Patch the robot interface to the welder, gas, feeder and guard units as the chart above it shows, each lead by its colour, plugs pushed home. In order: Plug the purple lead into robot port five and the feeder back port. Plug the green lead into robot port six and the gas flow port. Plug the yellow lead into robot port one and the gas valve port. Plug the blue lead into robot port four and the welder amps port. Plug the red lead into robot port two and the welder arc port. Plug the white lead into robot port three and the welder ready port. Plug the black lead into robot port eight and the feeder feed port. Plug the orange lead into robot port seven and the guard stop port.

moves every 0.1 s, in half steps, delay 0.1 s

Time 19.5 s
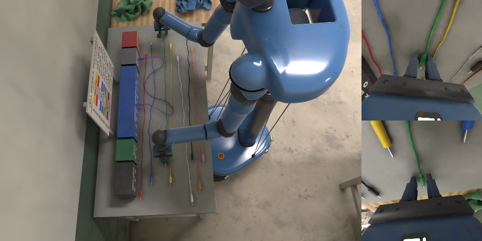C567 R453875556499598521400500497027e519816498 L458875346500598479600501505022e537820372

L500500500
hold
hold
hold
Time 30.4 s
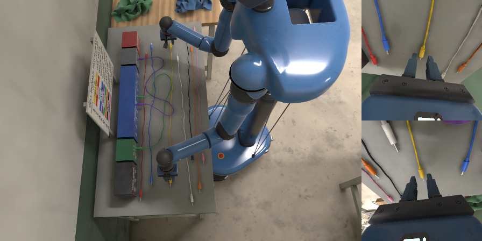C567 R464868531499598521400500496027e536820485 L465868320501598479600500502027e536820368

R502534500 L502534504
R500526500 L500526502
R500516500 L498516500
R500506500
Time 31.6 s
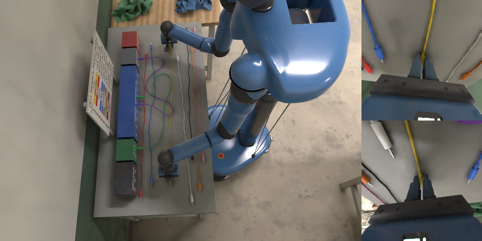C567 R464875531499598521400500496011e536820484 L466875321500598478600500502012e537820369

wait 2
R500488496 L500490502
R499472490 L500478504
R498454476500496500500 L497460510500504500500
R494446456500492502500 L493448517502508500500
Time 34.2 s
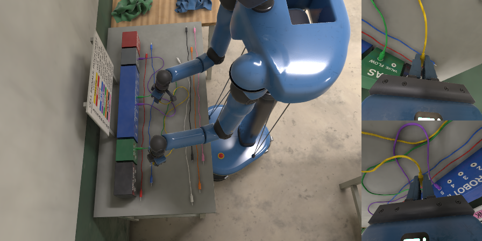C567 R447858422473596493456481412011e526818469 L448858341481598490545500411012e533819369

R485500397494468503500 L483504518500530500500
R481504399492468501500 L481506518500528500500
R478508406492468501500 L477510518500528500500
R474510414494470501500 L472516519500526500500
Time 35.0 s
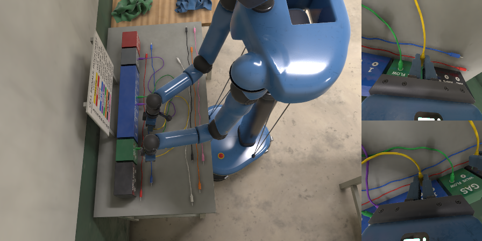C567 R436863383480595474499474404011e508808451 L435864349479598498506500400012e525818368

R477514484498492500500 L485510507
R487508491 L494504505500502500500
R494504497498498502500 L498500502
hold
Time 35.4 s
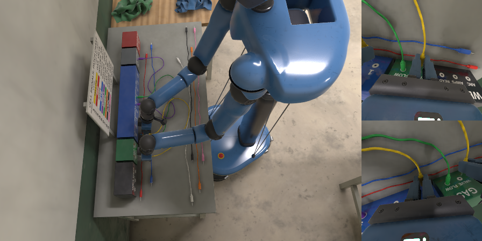C567 R432866380480594473503473404011e504805448 L433866350479598499503500400012e523817368

L500500500
hold
hold
hold
R492498501 L494498501
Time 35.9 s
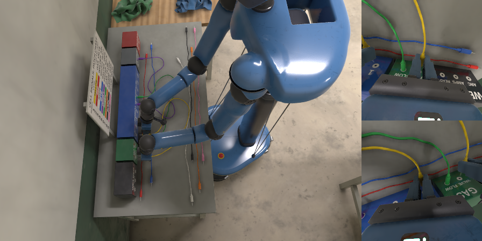C567 R432866381480594472503472404011e504805449 L433866350479598499503500400012e523817368

R486498499 L488498501
R484500499502500498500 L484498499502502500500
R486502501 L484500499
R486500499500500500500 L486500499500500500500
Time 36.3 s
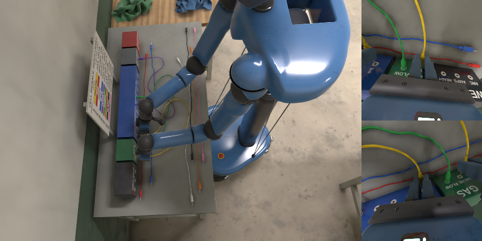C567 R429866381481594473503473404011e501803447 L430866350479598500503501400012e520816367

R486498499 L486498499
R484498499 L480498500
R478500498 L476500500
R472500498 L472500498
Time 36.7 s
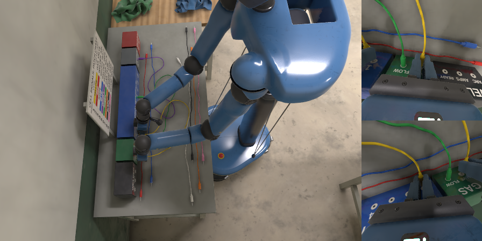C567 R426866380481594473503473404011e498801446 L427866350479598499503500400012e516815367

R470500499 L472500498
R470500499 L470500499
R468500497 L468500499
R474500498
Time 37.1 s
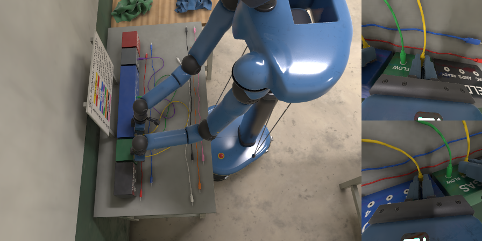C567 R424866380482595473503473404012e495798444 L425866349481598500503500400012e513814366

hold
hold
R486500497 L484500499
R494500499 L494500499
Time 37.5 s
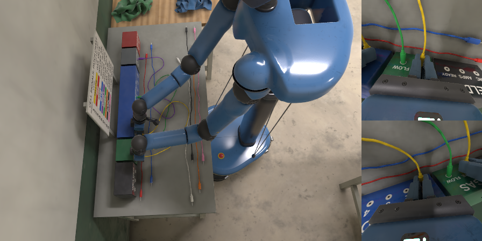C567 R424866380482595473503473404012e495798444 L425866349481598500503500400012e513814366

R500500500 L500500500
R504500500 L504500502
R504500500 L504500502
hold
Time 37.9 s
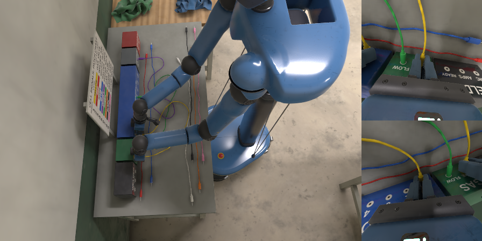C567 R424866380481594473503473404012e497800445 L425866349479598499503500400012e516815367

hold
R504500502500500500515 L504500502500500500515
hold
hold
hold
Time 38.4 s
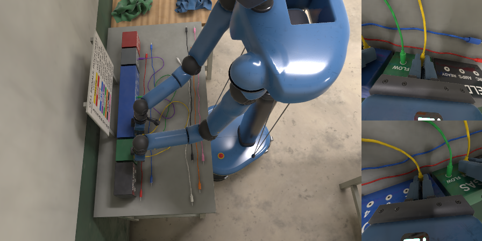C567 R424866380480594473503473404012e498800446 L425866350479598499503500400018e516815367

hold
hold
hold
hold
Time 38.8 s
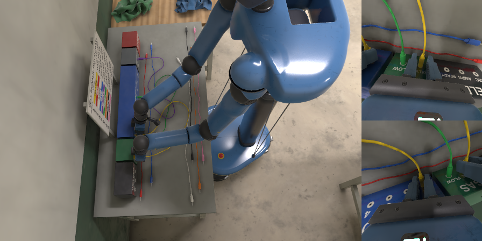C567 R424866380481594473503473404027e498800446 L426866350479598499503500400027e516815367

R502492500 L502494500
R506480499 L504484500
R515468509500502500500 L512472499
R522460524500504500500 L524460496500496500500
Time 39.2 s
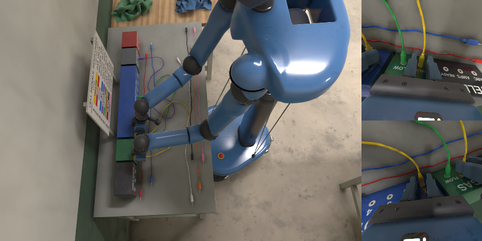C567 R425863380481594473503473404027e500802447 L427864349479598499503500400027e517815367

R528466546502508500500 L535462491500488500500
R531482574504514500500 L543476482500480500500
R530494594504518500500 L542490478500474500500
R527498604504520500500 L534496477500470500500
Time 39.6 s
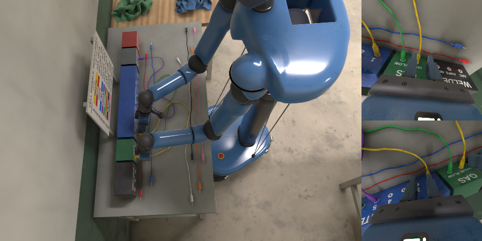C567 R432857393478595476495474403027e509810456 L434857346479598497514500401027e524817367

R521500607504524500500 L522498476500468500500
R517502607506528497500 L514500479500468498500
R513502607506532497500 L510502481500468498500
R508502610506534497500 L506502481500468500500
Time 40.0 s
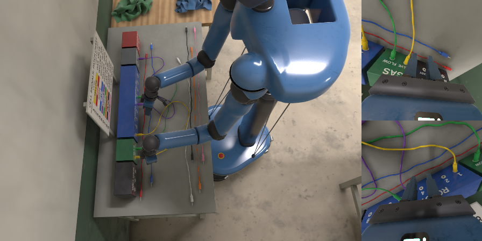C567 R436857416475595483477477406027e519816468 L439857342480598492538500407027e526818367

R501502608508536497500 L502500482500468500500
R499502606508538497500 L500500482500468500500
R499504604508538497500 L500500482500468500500
R497504603508538497500 L503500484500468500500
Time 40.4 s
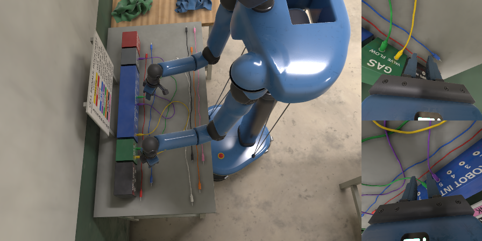C567 R437857440474596494451482415027e524818474 L440857338483598488559500420027e524818367

R497502605508538495500 L503502484500468500500
R497500605506538495500 L503502484500468500500
R499502602506538495500 L502500482500468500500
R499502602506538495500 L502500482500466500500
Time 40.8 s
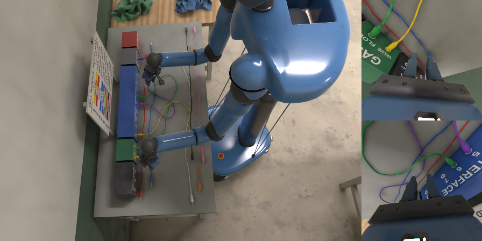C567 R436857465478597507426487434027e526819477 L440858333487598484579501439027e523817366

R497502605505538493500 L500500482500466500500
R497500605505538493500 L501500484500468500500
R497500605506536495500 L502500482498468500500
R497502605503536494500 L502502482500468500500
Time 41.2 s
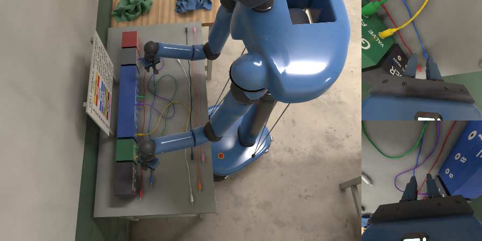C567 R436858488485598515410493458027e523818481 L441858329491598481592500462027e520816365

R497506605503536494500 L502504482500468500500
R495510607503534494500 L500508480500468500500
R493514607504530496500 L500514480500470498500
R491516603502528496500 L500518480500472500500
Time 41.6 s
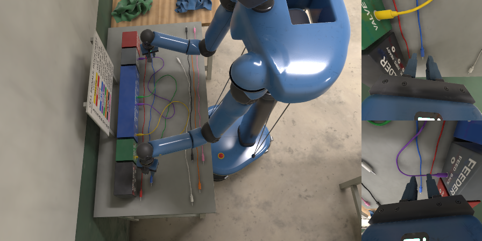C567 R435860512494598520402498482027e516816486 L441860325497598479599500485027e517815363

R490518591502522496500 L500518482500476500500
R492516573502516498500 L499516486500484500500
R494510549502510500500 L499512490500490500500
R496504526500506500500 L501506494
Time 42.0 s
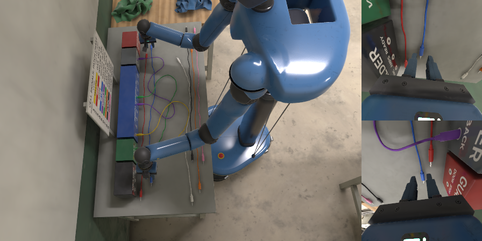C567 R433863527499598520400500495027e510814492 L441863322500598479600500498027e515814362

R499502514 L500502496500498500500
R499500506
R500500502502500500500 L500500500
hold
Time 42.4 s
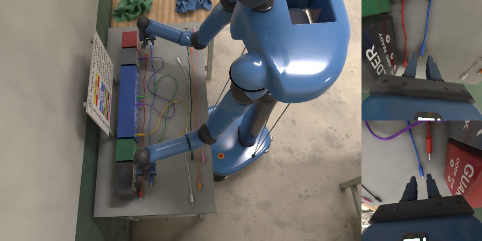C567 R433864530500598521400500497027e509813493 L441864321500598479600500500027e515814361

R500500500
hold
R500500500
R500506500 L500506500500498500500
R502514500 L500514500
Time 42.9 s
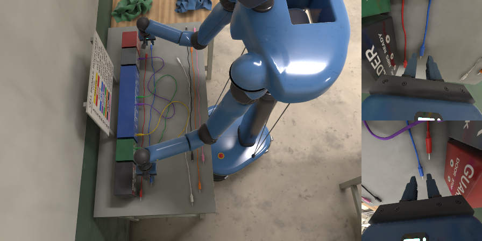C567 R433865530500598521400500497027e509813493 L441865321500598479600500501027e515814361

R502524500 L500524500
R502534500 L500536500498500502500
R502536500 L500538502
R500530500 L500530502
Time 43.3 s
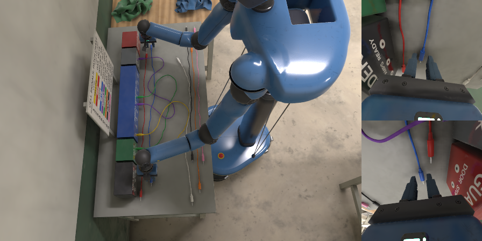C567 R433871530500598521400500497027e509813492 L440872321500598479600500501027e516814362

R500520500 L500520500
R500510500 L500510500
R500504500 L500504500
hold
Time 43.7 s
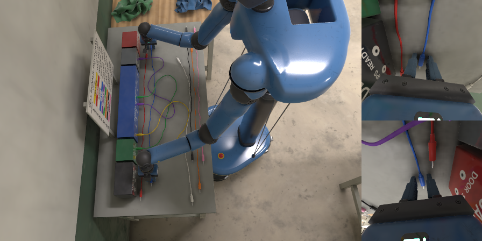C567 R433875530500598521400500497027e509813492 L440875321499598479600501501027e516814362

hold
R500500500500500500473 L500500500500500500474
hold
hold
hold
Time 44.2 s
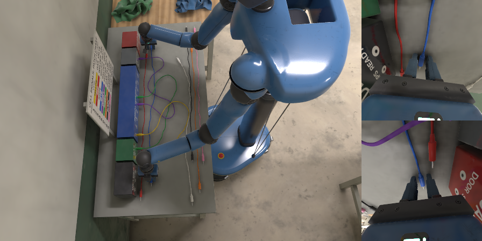C567 R433875530500598521400500497013e509813492 L440875321500598479600501501013e516814362

hold
hold
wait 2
R500486498 L500486502
R501468494 L500470504
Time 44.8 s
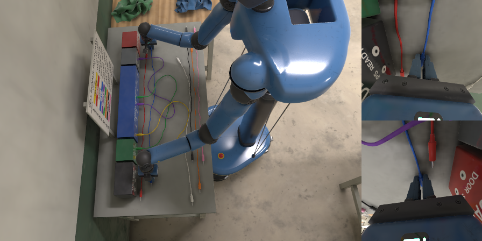C567 R433874530500598521400500497011e509813492 L440874321500598479600501501012e516814362

R503446486 L503448508
R506432473500496500500 L507434509500504500500
R516440452500488500500 L512440505500510498500
R526458429500480500500 L520458498502518498500
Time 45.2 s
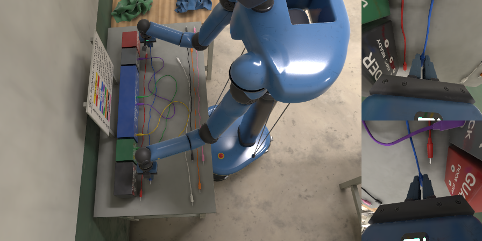C567 R434862526498598521400499494011e512815490 L441863323498598478600501498012e517815363

R530476411498472500500 L526474494502526500500
R531488399498466500500 L527486492500534500500
R527494395500464500500 L523494490500536500500
R521498398500462500500 L515496493500536500500
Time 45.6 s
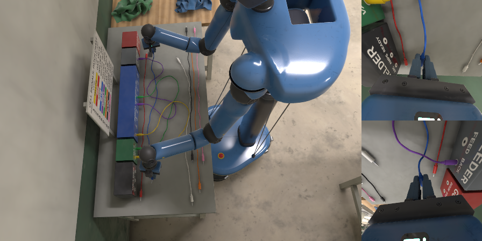C567 R441857503492598520405499469011e523818483 L447857321494598480596501473012e523817363

R514500402498462500500 L508498495500536500500
R506500405498462500500 L500500498500538500500
R500502408498462500500 L498500498500538500500
R498502410498462500500 L496500498500536500500
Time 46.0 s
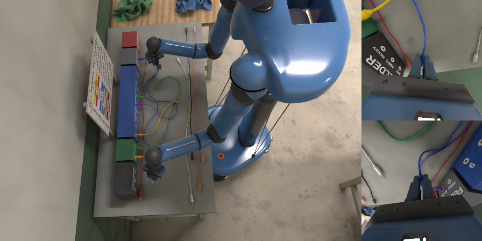C567 R443857484487598517416499446011e528819480 L448857321489598482586501450012e525817364

R500502410498462500500 L496502498500536500500
R500502410498462500500 L496502498500536500500
R498502410498462500500 L498500498500536500500
R496500410498462500500 L498500500500536500500
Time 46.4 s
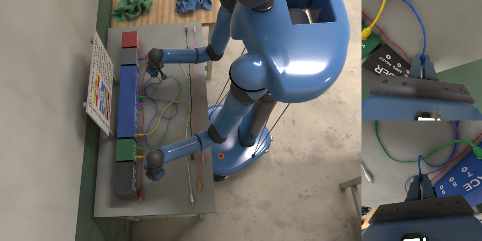C567 R443857464483598512435498424011e527819477 L447857320484598486569501428012e526818363

R498500412498462500500 L496502500500538500500
R498500412498462500500 L496502498500538500500
R498502412498462500500 L494500499500536500500
R496502412498462500500 L494500499500536500500
